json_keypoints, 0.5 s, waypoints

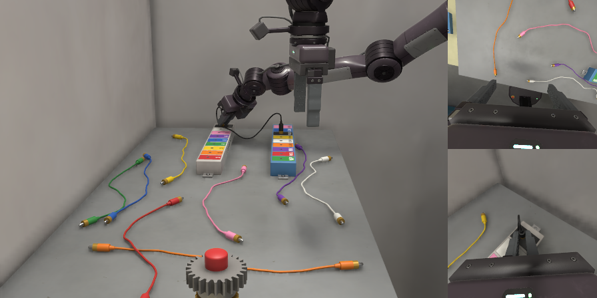R 677 -634 56, 43 -58 -69, -81 -59 -1, 13. L 561 96 239, 0 0 -100, 0 -100 0, 110. Base. Camera 745 997 437, -4 -96 -28, -100 5 -1
{"right": {"points": [625.7, -564.3, 139.0, 690.5, -624.5, 56.2, 663.9, -643.9, 56.0]}, "left": {"points": [560.8, 96.0, 359.3, 560.7, 31.1, 239.2, 560.7, 161.1, 239.4]}, "base": [0.0, 0.0, 0.000]}

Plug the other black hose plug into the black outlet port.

{"right": {"points": [626.0, -565.3, 139.9, 696.2, -621.0, 56.7, 658.4, -648.9, 56.8]}, "left": {"points": [561.2, 95.7, 359.5, 561.3, 30.8, 239.5, 561.3, 160.8, 239.5]}}
